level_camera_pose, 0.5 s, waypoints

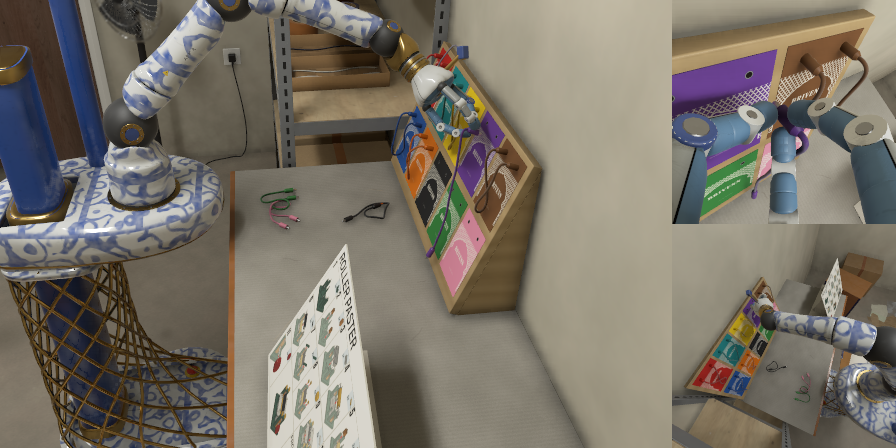R 265 616 1225, 65 53 -55, -66 5 -75, 10, tips 0 -14 147, 11 5 147, -11 6 148. Base. Camera 963, 0 57 82, 100 1 0
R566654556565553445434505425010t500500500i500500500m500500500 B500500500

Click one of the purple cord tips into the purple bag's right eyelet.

R569655557566552446434505425000t500501500i491499497m508499497
